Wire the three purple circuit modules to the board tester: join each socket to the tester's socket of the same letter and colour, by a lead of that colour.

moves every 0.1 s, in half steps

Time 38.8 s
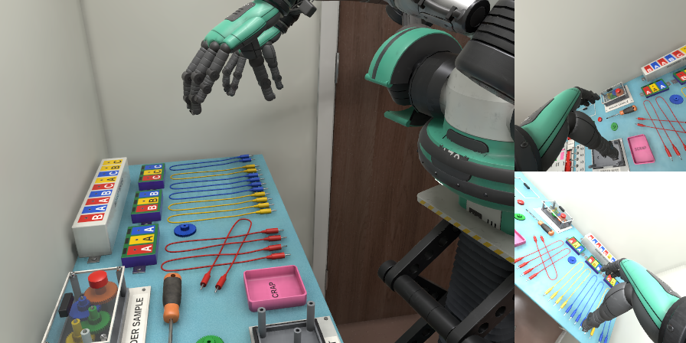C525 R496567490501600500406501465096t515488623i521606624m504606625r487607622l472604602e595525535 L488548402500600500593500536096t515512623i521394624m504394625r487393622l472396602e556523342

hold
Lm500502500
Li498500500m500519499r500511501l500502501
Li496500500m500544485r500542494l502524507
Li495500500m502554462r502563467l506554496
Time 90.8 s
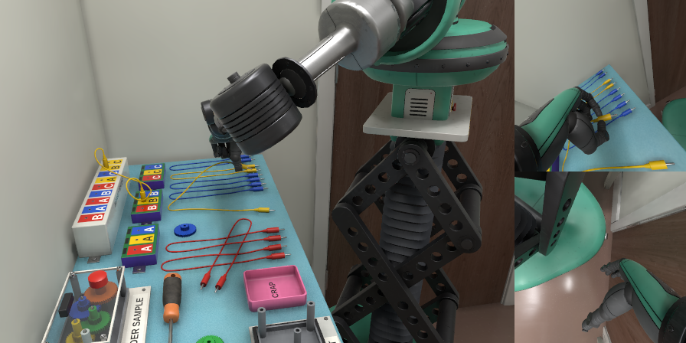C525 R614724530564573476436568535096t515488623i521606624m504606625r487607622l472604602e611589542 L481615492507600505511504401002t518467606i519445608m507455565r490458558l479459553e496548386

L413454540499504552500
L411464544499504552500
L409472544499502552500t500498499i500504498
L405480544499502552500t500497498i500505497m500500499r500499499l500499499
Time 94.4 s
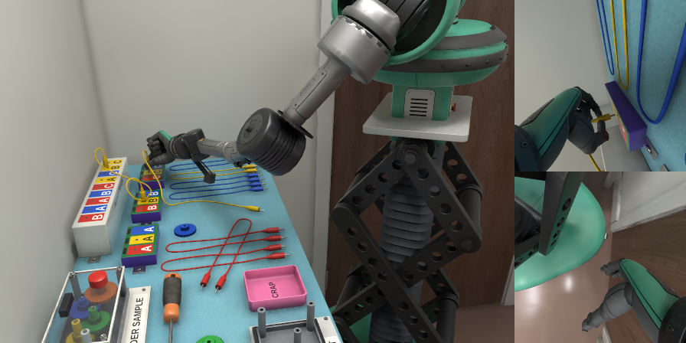C525 R614724531564573476436568535096t515488623i521606624m504606625r487607622l472604602e611589542 L418623518410542505497505400001t517466606i519445608m507456566r490458559l478459553e503574424

L500518496t501490495i503512492m500500499r500499499l500500499
L498522496t502488494i503514491m500499498r500499498
L498526496t503486492i504516489m500499498r500499498
L500528496t503484490i504518487l500499499
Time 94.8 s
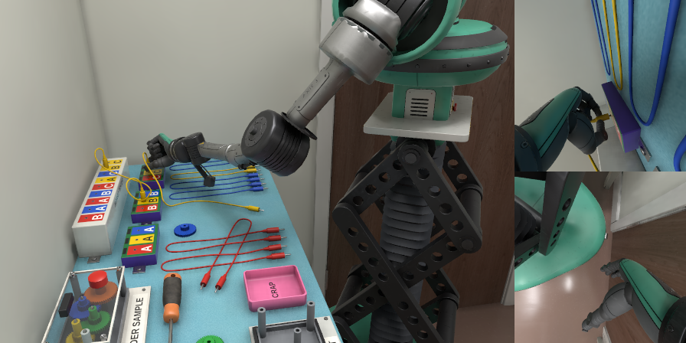C525 R614724530564573476436568535096t515488623i521606624m504606625r487607622l472604602e611589542 L418625518409542505497506400000t516465605i519445608m506455564r490457557l478459552e504575425

L500532496t504482489i505520485m500500499r500500499
L500534494t504480487i505522484
L500526496t505480487m500500499
hold
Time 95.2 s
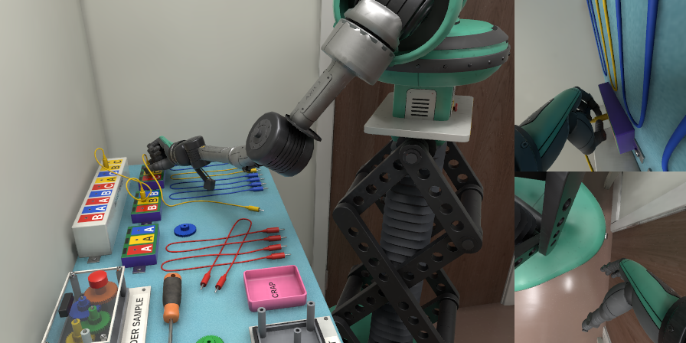C525 R614724530564573476436568536096t515488623i521606624m504606625r487607622l472604602e611589542 L418626518409542505497506400000t515464605i519444608m506455563r490457556l478458551e506577427

L502524496i505522483
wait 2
L502516496
L502508498
L502502500
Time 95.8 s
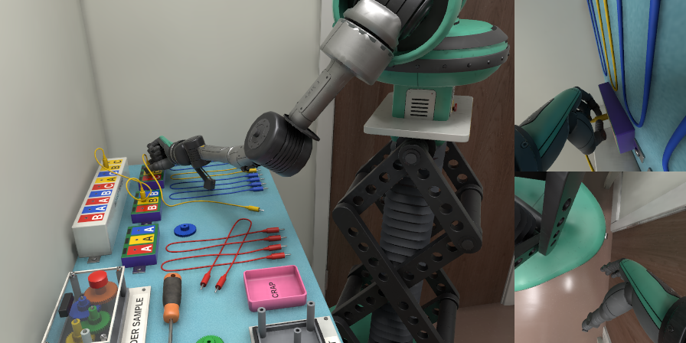C525 R614724530564573476436568536096t515488623i521606624m504606625r487607622l472604602e611589542 L418626518410542505497506400000t515464605i519444608m506455563r490457556l478458551e505576426

L502498500
L502498500
L502498500
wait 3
Lt502489494i502512493
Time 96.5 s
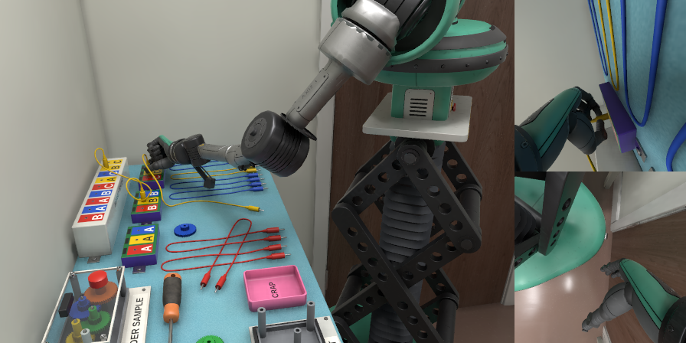C525 R614724531564573476436568535096t515488623i521606624m504606625r487607622l472604602e611589542 L418626518410543505497505400000t516465606i519445608m506455563r490457556l478458551e505576426

L504498500t499500500i500501500
L516490499500500498500t500501500i500499500
L528476498498500496500t500502499i499499499
L539456493497504486500t500502499i499498499
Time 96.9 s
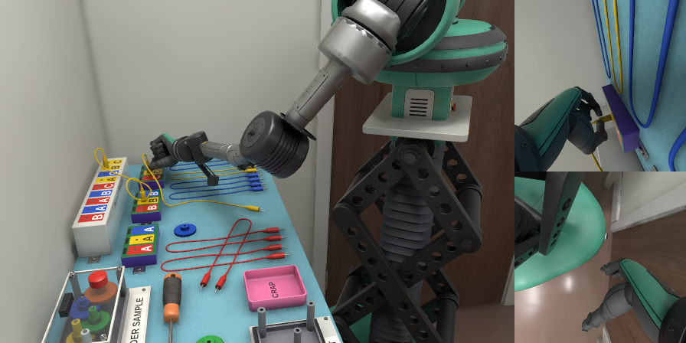C525 R614724531564573476436568535096t515488623i521606624m504606625r487607622l472604602e611589542 L420624518410543505497505400001t516466606i519444609m506455563r490457556l478458551e504575422

L547442485494506474500t501506500i499493499m500501504r500502502l500501501
L558436472491508461500t501504501m500502507r500501504l501502505
L569436458487510453500t501501501m500502507l501501503
L578442447485512449500m500500506r500501506l500500502
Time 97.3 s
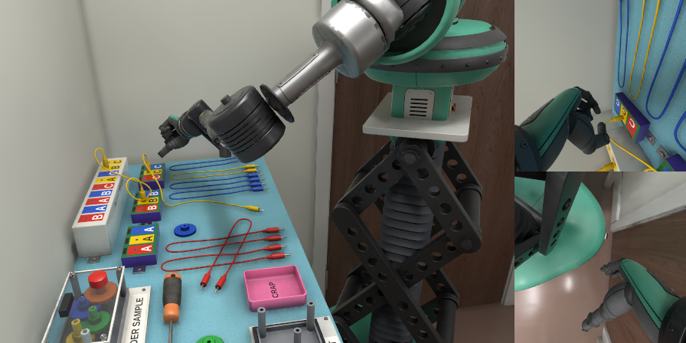C525 R614724531564573476436568535096t515488623i521606624m504606625r487607622l472604602e611589542 L434612512424564506492500400008t517470606i518437608m506457569r490458560l478460555e492558407

L584450439486512445500m500499504r500501505l501502503
L588462436486512445500m500499503r500501504l501502503e484412441
L589472432486512445500m500500502r500500502l501501503e495428448
L587486432486512443500e507452452
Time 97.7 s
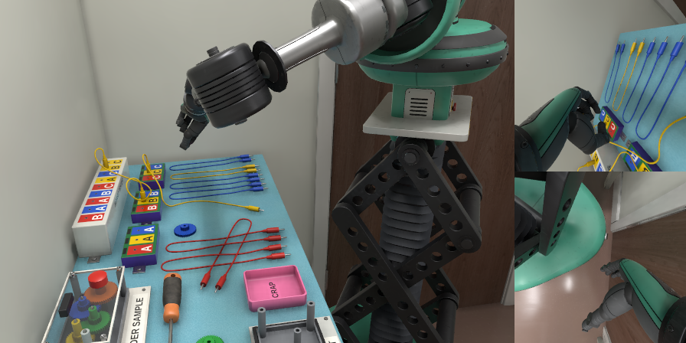C525 R614724530564573476436568535096t515488623i521606624m504606625r487607622l472604602e611589542 L453604499453588504483495402008t517470606i518437608m506456574r490460565l479462558e488540394

L587498432486512443500r500500501
L587510434486512445500l500499501
L585524433486512445500
L580540435486512445500
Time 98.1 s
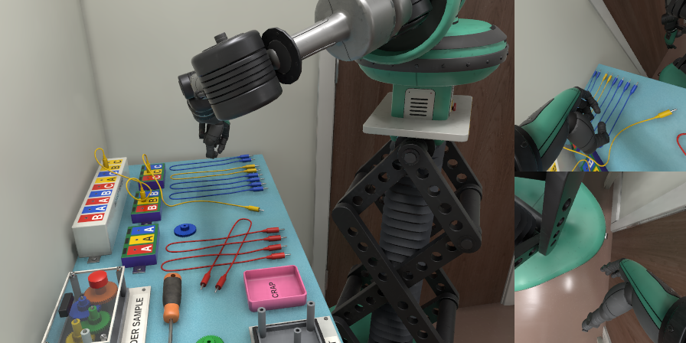C525 R614724530564573476436568535096t515488623i521606624m504606625r487607622l472604602e611589542 L473607484491600496472494404008t517470606i518437608m506457574r490460566l479461559e492537386

L572554441486512445500
L561566450485512447500
L547574461487510453500
L530572476491508461500
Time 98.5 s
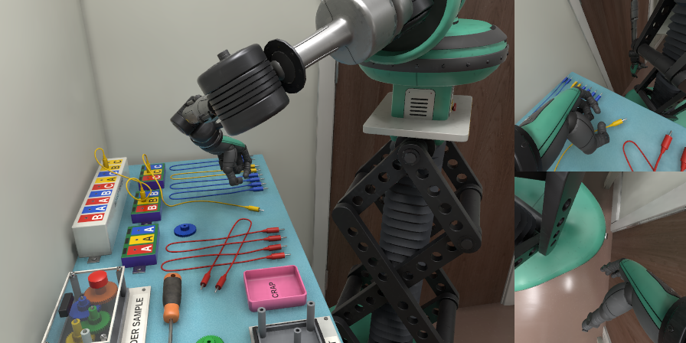C525 R614724530564573476436568535096t515488623i521606624m504606625r487607622l472604602e611589542 L488620473527595486462497407008t517470606i518437608m506457574r490460566l479461559e493543388

L517562487492506471500
L508546495495504482500e492526534
L502532496497502490500
L500518498
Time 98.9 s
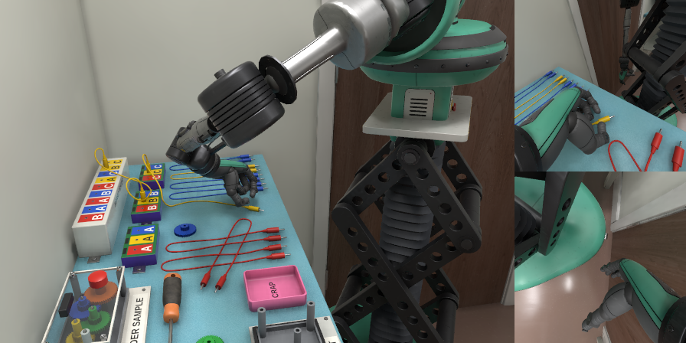C525 R614724531564573476436568535096t515488623i521606624m504606625r487607622l472604602e611589542 L491630471541590482459500409008t517470606i518437608m506457574r490460566l479461559e492549394

hold
hold
hold
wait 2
L500508504
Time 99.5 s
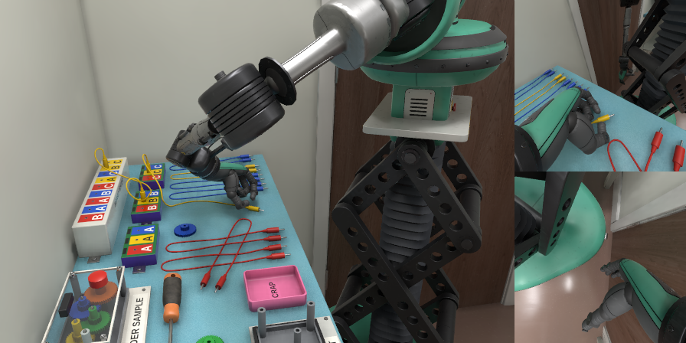C525 R614724531564573476436568535096t515488623i521606624m504606625r487607622l472604602e611589542 L491631471541589481459500409008t517470606i518437608m506457574r490460566l479461559e492549394

L501516508
L503522508
L503524508
L502522504
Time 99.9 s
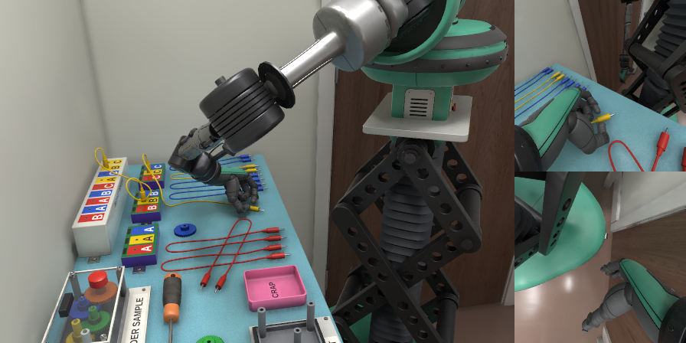C525 R614724531564573476436568535096t515488623i521606624m504606625r487607622l472604602e611589542 L491635472541589481459500409008t517470606i518437608m506457574r490460566l479461559e492552397

L502516502
hold
hold
hold
Lt500495500i500505500
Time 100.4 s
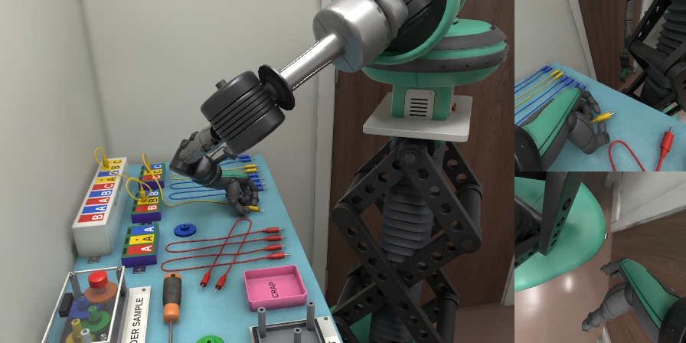C525 R614724530564573476436568535096t515488623i521606624m504606625r487607622l472604602e611589542 L491637473541589481459500409008t518469606i518437608m506457574r490460566l479461559e492553398

hold
Li500505500
Li500505500
Lt499502500i500501500
